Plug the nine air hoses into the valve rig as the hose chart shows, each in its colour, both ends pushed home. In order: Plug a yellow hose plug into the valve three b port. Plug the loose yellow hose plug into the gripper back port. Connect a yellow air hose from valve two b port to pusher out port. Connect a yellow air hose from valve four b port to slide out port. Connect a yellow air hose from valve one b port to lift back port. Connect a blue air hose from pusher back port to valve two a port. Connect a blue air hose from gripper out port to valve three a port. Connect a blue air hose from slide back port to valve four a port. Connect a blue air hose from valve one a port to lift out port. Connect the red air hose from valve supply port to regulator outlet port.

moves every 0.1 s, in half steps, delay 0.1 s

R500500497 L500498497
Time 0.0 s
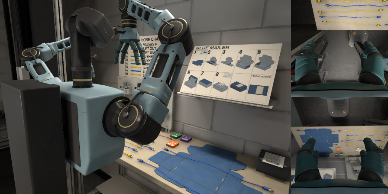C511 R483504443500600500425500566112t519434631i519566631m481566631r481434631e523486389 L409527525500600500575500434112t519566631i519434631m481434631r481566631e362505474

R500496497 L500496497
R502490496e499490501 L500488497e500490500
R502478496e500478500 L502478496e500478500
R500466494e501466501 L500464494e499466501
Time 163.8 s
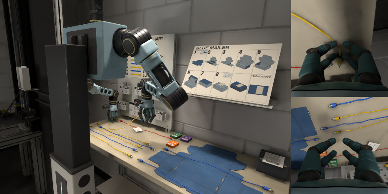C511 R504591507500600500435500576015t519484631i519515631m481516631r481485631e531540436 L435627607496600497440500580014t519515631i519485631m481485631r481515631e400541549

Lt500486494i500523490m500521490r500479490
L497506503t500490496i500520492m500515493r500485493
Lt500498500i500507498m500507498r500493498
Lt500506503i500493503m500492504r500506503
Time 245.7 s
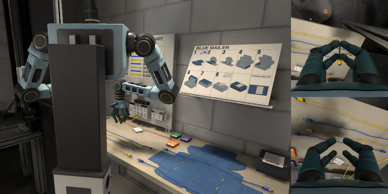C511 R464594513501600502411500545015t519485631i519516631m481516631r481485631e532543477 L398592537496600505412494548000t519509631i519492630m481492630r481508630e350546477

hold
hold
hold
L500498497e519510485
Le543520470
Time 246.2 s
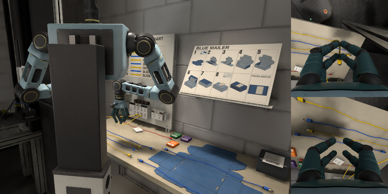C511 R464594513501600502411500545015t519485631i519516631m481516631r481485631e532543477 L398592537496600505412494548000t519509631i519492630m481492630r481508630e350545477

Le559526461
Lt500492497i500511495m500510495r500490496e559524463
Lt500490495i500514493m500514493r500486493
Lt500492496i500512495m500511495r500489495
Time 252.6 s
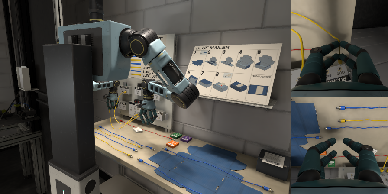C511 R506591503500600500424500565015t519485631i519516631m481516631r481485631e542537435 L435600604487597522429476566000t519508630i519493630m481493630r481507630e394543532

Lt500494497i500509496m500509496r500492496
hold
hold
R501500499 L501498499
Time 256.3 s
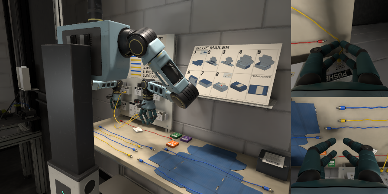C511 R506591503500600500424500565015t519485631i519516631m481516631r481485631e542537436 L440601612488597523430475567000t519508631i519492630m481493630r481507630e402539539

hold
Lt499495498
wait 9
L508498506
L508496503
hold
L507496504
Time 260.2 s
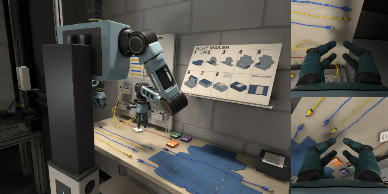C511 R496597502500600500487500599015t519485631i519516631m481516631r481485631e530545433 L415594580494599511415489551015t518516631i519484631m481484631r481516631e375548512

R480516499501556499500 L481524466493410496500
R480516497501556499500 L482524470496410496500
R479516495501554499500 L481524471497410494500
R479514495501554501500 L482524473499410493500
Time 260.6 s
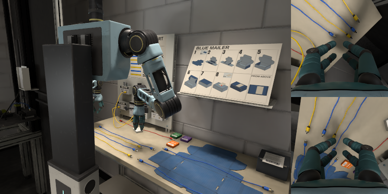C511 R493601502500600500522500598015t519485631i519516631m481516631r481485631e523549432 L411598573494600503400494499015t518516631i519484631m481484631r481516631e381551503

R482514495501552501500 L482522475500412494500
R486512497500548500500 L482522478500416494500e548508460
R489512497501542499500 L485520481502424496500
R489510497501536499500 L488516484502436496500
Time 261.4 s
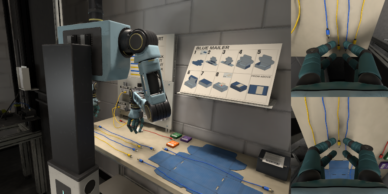C511 R488605501500600500565500576015t519485631i519516631m481516631r481485631e513552429 L406605567500600500435500424015t518516631i519484631m481484631r481516631e393553492

hold
R497538497 L499536501500500500500
R493576496500498500500 L497574503501498499500
R493598496 L497598503
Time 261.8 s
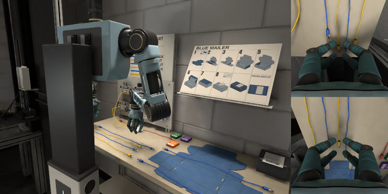C511 R488606501500600500565500576015t519485631i519516631m481516631r481485631e513552429 L406606567500600500435500424015t518516631i519484631m481484631r481516631e393553492

R494596497 L499594501501498499500
R496578498503498500500 L500578500
R499558499 L500558500
R500532497 L500532497
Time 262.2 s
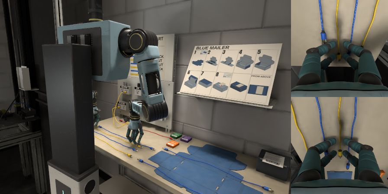C511 R487623501500600499565501576015t519485631i519516631m481516631r481485631e510552430 L406623568500600500436500423015t518516631i519484631m481484631r481516631e394553494

hold
hold
R500504497 L500502497
Rr500499501
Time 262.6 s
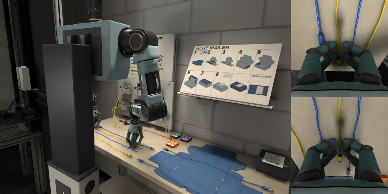C511 R487627501500600500564500577015t519485631i519516631m481516631r481485631e510552431 L406627568500600500436501423015t518516631i519484631m481485631r481516631e394553495

Rt500503500i500496500m500496500r500503500 Lt500496500i500504500m500503500r500496500
R501506499t500505498i500492497m500492497r500508497 L501504499500498500500t500495498i500509497m500509497r500491497
R501508499t500511496i500483493m500483493r500517493 L503508497t500489495i500518492m500518492r500483492
R503508500t500514494i500478489m500477489r500523489 Lt500485493i500522489m500523488r500478489
Lt500489496i500515492m500517492r500484492
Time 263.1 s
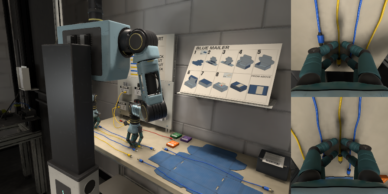C511 R487627501500600500564500577002t519490629i519508628m481509629r481491629e510552431 L406627568500600500436500423002t518510629i519493628m481491629r481508629e394553495

Rt500508497i500488495m500486494r500514494 Lt500492497i500511494m500515493r500486493
Rt500507497i500490495m500487494 Li500511495r500486494
Rt500506498i500491496m500488495r500513495 Lt500493497m500514494r500487494
Rt500508497i500489495m500486494r500515494 Lt500492497i500513494m500515493r500485493
Rt500510496i500486493m500483492r500518492 Lt500490496i500515492m500518491r500483491
Ri500485492m500482491r500519491 Li500516492r500482491
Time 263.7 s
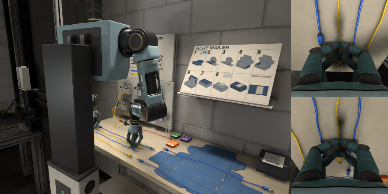C511 R487627501500600500564500577000t519492629i519506628m481508629r481492629e510552431 L406627568500600501437501423000t518509629i519494628m481492629r481508629e394553495

Rt500511495i500484491m500481490r500519490 Lt500489495
Lm500519490
R503504500 L501502499
R503502500 L501500499i500516491
R503500500 L501498499
R501498499 L501496499
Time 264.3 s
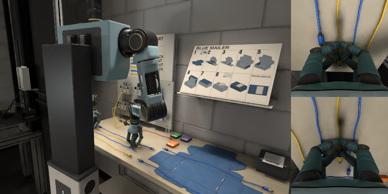C511 R487627501500600500564500577000t519493629i519506628m481508629r481492629e510552431 L406627568500600500437501423000t518509629i519495628m481492629r481508629e394553495

R501496499 Lt500491497i500513494m500515493r500485493
R500494497t500508496i500487493m500484492r500516492 L500490497t500496499i500506498m500509497r500491497
R499480499t500504499i500494498m500491497r500510497 L500470497t500497499i500504498m500507497r500493497
R499464499t500502500i500496499m500493498r500507498 L500446497t500496499i500505498r500492497
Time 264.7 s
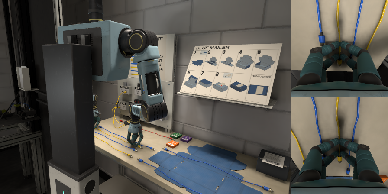C511 R487627501500600500564500577000t519493629i519506628m481508629r481492629e510552431 L406626568500600500437500423000t518509629i519494629m481492630r481509629e394554494

R499442499t500503499e516498496 L500412497m500508497
R500426497t500504498i500493497m500490496r500509496 L506386494500502500500t500494498i500508497m500510496r500490496
R500406500500498500500t500507497i500491496m500488495r500512495 L523368484499516501500t500493497i500511495m500513494r500487494e502500490
R500394500500494500500t500508496i500489494m500486493r500515493 L547368469499532501500t500491496i500513493m500515492r500484493
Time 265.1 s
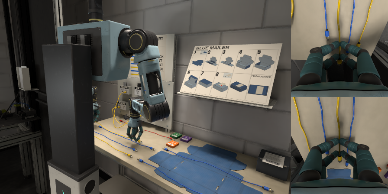C511 R487616501500600501564499577000t519492629i519506629m481509630r481492630e512552429 L407610567500600501436501423000t518508630i519494629m481492630r481509630e393553492

R504390502499478499500t500510496i500487494m500484492r500517492 L578400451500556503500t500490495i500515492m500518491r500482491
R510398502497462500500t500511495i500484492m500481490r500519490 L602440439501574501500t500488494i500517490m500520489r500480489
R516426502497446500500t500512494i500482490m500479488r500521488 L615472432501586501500t500487494i500518490m500521489r500479489
R518456502497438500500t500512494 L619486431500590500500
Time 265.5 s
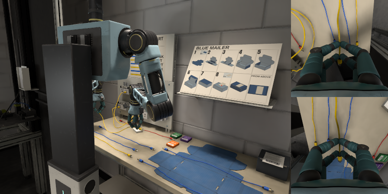C511 R488597502500600501552499586000t519493629i519505629m481508630r481492630e516551431 L421594559499600502413500450000t518508630i519494629m481493630r481508630e392553489

R521480502499434499500 L619494431500590500500i500518490
R523490503500432500500 L618496432500592500500
R525494503500432500500 L618496435501592499500i500519490e513502526
R527496502500432500500 L619494439501592499500m500521488
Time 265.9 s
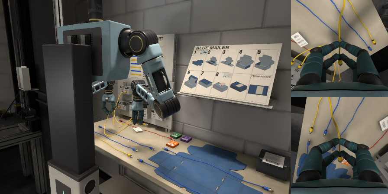C511 R492593503500600501513499599000t519493629i519505629m481508630r481493630e523549434 L442593548499600503400499503000t518508630i519494629m481493630r481508630e391553491

R527496502500432500500 L623498444503590497500
R527496502499432501500 L626506458503586497500
R530494502500432500500 L622534498507568493500
R530494502500434500500 L615558540510546490500
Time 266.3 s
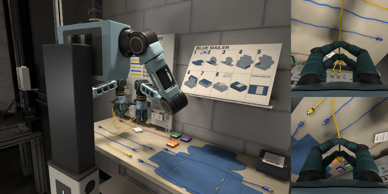C511 R497593503500600500471500596000t519493629i519505629m481508630r481493630e531545436 L464593539502600505416499554000t518507630i519495629m481493630r481507630e397554498

R528496504500436500500m500479489 L603564571512524489500
R527496505499440499500 L588552584509510489500
R524496505499446499500 L570530580
R520496503500454500500 L553512565
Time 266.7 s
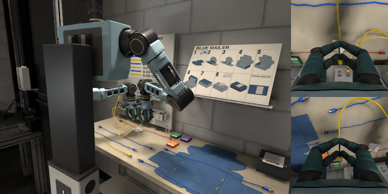C511 R502592504500600500437500577000t519493629i519505629m481508630r481493630e538540437 L482604551508599510425499566000t518507630i519495629m481493630r481507630e409552509

R513496502500470500500 L533500538
R504498499
Rt500508497i500489495m500486493r500514493
Rt500504499i500495498m500492497r500508497 L497498500t500492496i500512494m500514493r500486493
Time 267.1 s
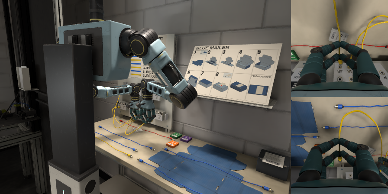C511 R505592505500600500424500565000t519493629i519505629m481508630r481493630e541538437 L488605558509599510425500566000t518507630i519495629m481493630r481507630e416548515

Lt500496498i500506497m500508496r500492496
Rm500491496r500509496
Rt500505498i500494497
L497500500r500491496
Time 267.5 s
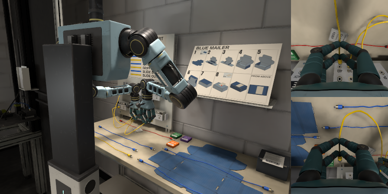C511 R505592505500600500424500565000t519492630i519506629m481508630r481492630e541538437 L488605558509599510425500566000t518508630i519495629m481493630r481508630e416548515

hold
hold
hold
L505500511497508506500
L512500524493514510500
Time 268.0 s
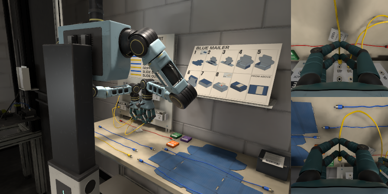C511 R505592505500600500424500565000t519492630i519506629m481508630r481492630e541538437 L488605558509599510425500566000t518508630i519495629m481493630r481508630e416549515

L518500527494514508500
L515502522t500494498i500509496m500511495r500489495
R497498500 L510504513t500492497i500511495m500513494r500486494
R496498498 L505504509t500495498i500506497m500509496r500491496
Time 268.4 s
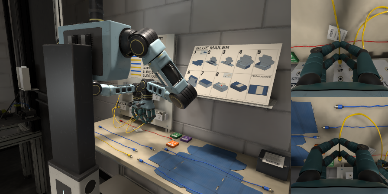C511 R505592505500600500424500565000t519492630i519506629m481508630r481492630e541538437 L491605562505600506430499571000t518508630i519495629m481493630r481508630e422545520

L504504507
L504500507i500507497
hold
L501498501t500497499i500504499m500506498r500494498
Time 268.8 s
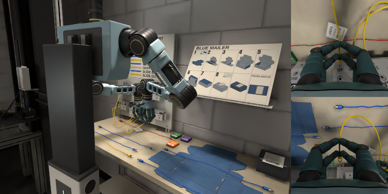C511 R504591505500600500424500565000t519492630i519506629m481508630r481492630e541538437 L492606564505600507430499571000t518507630i519494629m481493630r481508630e423544521

hold
hold
Li500505498m500507497r500493497
hold
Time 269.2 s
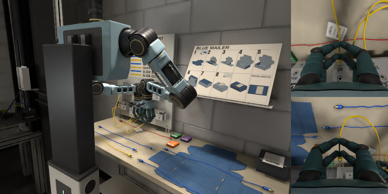C511 R504591505500600500424500565000t519492630i519506629m481508630r481492630e541538438 L492606564505600507430499571000t518508630i519494630m481493630r481508630e424543521

L501498501
L504496504
L507496507
L508498509
L508498512
L510498513
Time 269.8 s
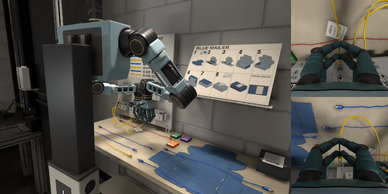C511 R504591505500600500424500565000t519492630i519506629m481508630r481492630e541538438 L493606565505600506430499571000t518508630i519494630m481492630r481508630e425543522

L510498513
L508502509
L508498509t500496498i500506497m500506497r500494497
Lt500495498i500507497m500508497r500492497
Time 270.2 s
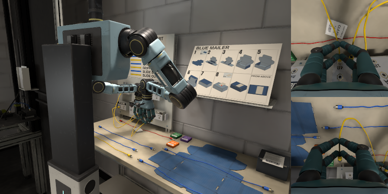C511 R504591505500600500424500565000t519492630i519506629m481508630r481492630e541538438 L494606566505600506430499571000t518507630i519495630m481494630r481506630e426541523

Lt500494498i500508496m500509496r500491496
L508500509t500494497i500509495m500510495r500490495
Lt500493497i500511495m500512495r500488495
Lt500492497i500512495m500513494r500487494
